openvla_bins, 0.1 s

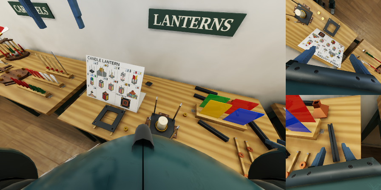R 669 240 483, -1 -9 100, 100 -1 1, 52. L -250 -218 289, 0 66 75, -100 0 0, 110. Base. Head 0 49. Camera 565, 0 -66 -75

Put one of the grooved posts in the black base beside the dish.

128 131 132 128 128 128 97 128 128 128 128 128 128 255 128 128 128 128 128
